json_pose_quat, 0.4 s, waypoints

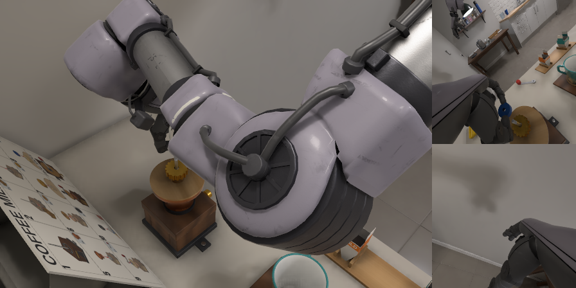R 487 -386 1169, 0 0 -100, 100 0 0, 96, tips 15 -12 123, 26 105 124, 5 106 125, -16 106 122, -40 102 103. L 354 408 973, 0 0 -100, -5 100 0, 12, tips 15 -27 108, 22 -63 109, 5 -45 64, -12 -42 58, -28 -39 53. Base. Camera -80 621 1455, 60 -38 -70, -52 -85 2
{"right": {"position": [0.487, -0.386, 1.169], "rotation": [0.000, -0.707, -0.707, -0.001], "gripper": 0.096, "thumb": [0.015, -0.012, 0.123], "index": [0.026, 0.105, 0.124], "middle": [0.005, 0.106, 0.125], "ring": [-0.016, 0.106, 0.122], "little": [-0.040, 0.102, 0.103]}, "left": {"position": [0.354, 0.408, 0.973], "rotation": [0.001, -0.025, 1.000, 0.002], "gripper": 0.012, "thumb": [0.015, -0.027, 0.108], "index": [0.022, -0.063, 0.109], "middle": [0.005, -0.045, 0.064], "ring": [-0.012, -0.042, 0.058], "little": [-0.028, -0.039, 0.053]}, "base": [0.000, 0.000, 0.000]}

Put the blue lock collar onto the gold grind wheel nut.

{"right": {"position": [0.487, -0.386, 1.170], "rotation": [0.000, -0.707, -0.707, 0.000]}, "left": {"position": [0.352, 0.426, 0.969], "rotation": [-0.003, -0.021, 1.000, 0.002], "gripper": 0.000, "thumb": [0.016, -0.029, 0.107], "index": [0.022, -0.058, 0.107], "ring": [-0.011, -0.041, 0.058], "little": [-0.027, -0.039, 0.053]}}
